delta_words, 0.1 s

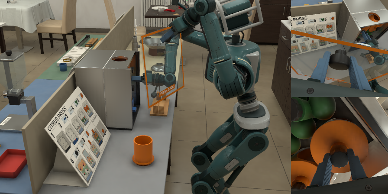R -86 668 1695, -99 0 13, -11 -49 -86, 30. L 80 361 1345, -60 67 44, 59 1 81, 35. Base. Camera 1685, 0 41 91, 100 1 0

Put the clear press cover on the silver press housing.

R up 1 tipnear 5 tipleft 1 close 30 L up 2 tipaway 0 close 35 B500500500
